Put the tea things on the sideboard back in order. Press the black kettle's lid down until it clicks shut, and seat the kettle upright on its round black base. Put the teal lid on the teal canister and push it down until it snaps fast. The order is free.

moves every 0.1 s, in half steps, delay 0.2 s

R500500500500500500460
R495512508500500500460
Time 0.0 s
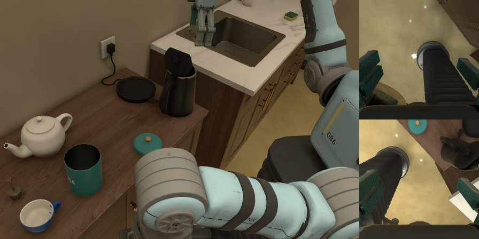C541 R521595456500600500481500598120e581538459 L502613293500600500481500598120e558574304

R488532522500500500460
R480556539500500500460
R472574552501500497460
R466582558501500497460
R466586561502500499460
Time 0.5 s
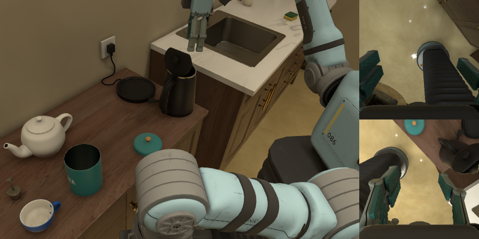C541 R518603461501600500481501598062e578541463 L502613293500600500481500598120e558574304

R467586560503500501464
R468582557503500501500
R468578554503500501500
R470576553504500499500
R476562544
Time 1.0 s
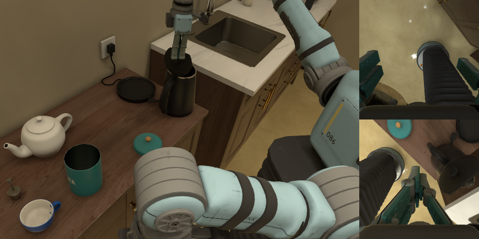C541 R508628478503600499481502598000e564558468 L502613294500600500481500598120e558574304

R482544531
R490524518
R495508508
hold
hold
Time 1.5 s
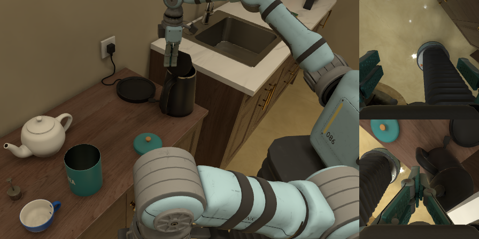C541 R504638485504600500481500598000e558565467 L501613294500600500481500598120e558574304

hold
hold
R513504523
R527506545
R533502557
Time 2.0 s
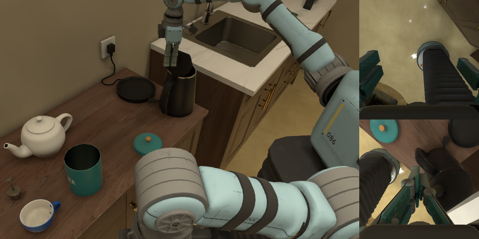C541 R504638486503600501481500598000e558565467 L502613293500600500481500598120e558574304

R534498559
R532500560
R531504559
R529514555
R529522555
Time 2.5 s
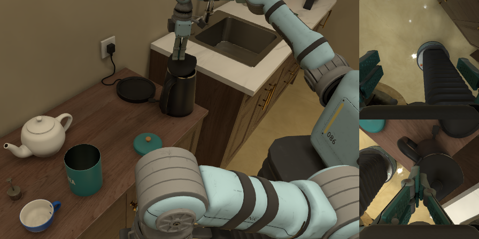C541 R513638501503600500481500598000e564569475 L502613294500600500481500598120e558574304

R526532550
R523538542
R516540532
R510534520
R507528510
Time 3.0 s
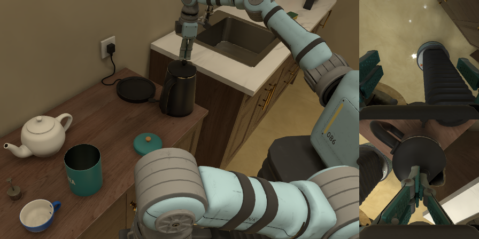C541 R520647514503600500481500598000e566577480 L502613294500600500481500598120e558574304

R503522505
R502518503
hold
hold
R499496503
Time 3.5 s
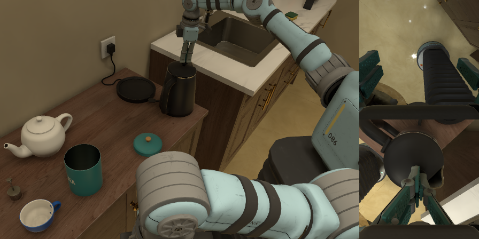C541 R520650515502600501481499598000e566579481 L502613293500600500481500598120e558574304

R499472503498500497540
R499442503499500498540
R502420499500500500540
R504416495500500500540
R503426493502500499527
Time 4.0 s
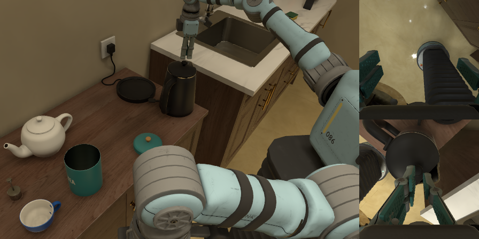C541 R520642516503600500481500598023e567577480 L501613294500600500481500598120e558574304

R502444496
R500466500
R498482501
hold
hold
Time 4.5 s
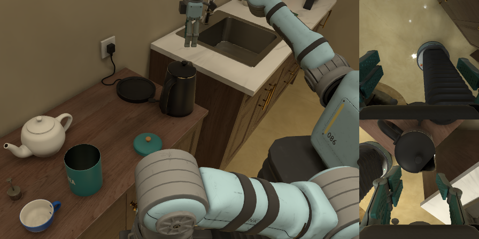C541 R520627515503600501481499598059e567571478 L502613293500600500481500598120e558574304

hold
hold
hold
R503502501499502498500
R513512498497506495500
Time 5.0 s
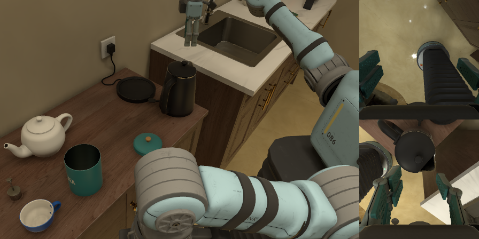C541 R520627515503600501481499598059e566571478 L502613293500600500481500598120e558574304

R533530495493514490500
R553550489490524485500
R568568477489532479500
R576580462491534475500 L503498501
R573590443492532474500
